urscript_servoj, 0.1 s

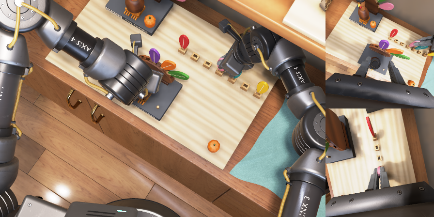R joints 84 8 -93 55 -66 8 -121, 654 -51 99, 6 33 -94, 98 -21 -1, 6. L joints 115 12 -119 125 -68 -20 21, 512 125 202, 48 1 -88, 2 -100 0, 50. Torso joints 753. Camera 137 -52 1278, 27 9 -96, 35 -93 1
servoj([1.4685, 0.1467, -1.6302, 0.9550, -1.1577, 0.1471, -2.1093]) # right
rq_move(242) # right
servoj([2.0024, 0.2089, -2.0809, 2.1829, -1.1790, -0.3459, 0.3726]) # left
rq_move(140) # left
set_torso([0.753])

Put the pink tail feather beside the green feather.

servoj([1.4693, 0.1477, -1.6293, 0.9579, -1.1583, 0.1462, -2.1072]) # right
rq_move(255) # right
servoj([2.0383, 0.2634, -2.0513, 2.1428, -1.0984, -0.2859, 0.1040]) # left
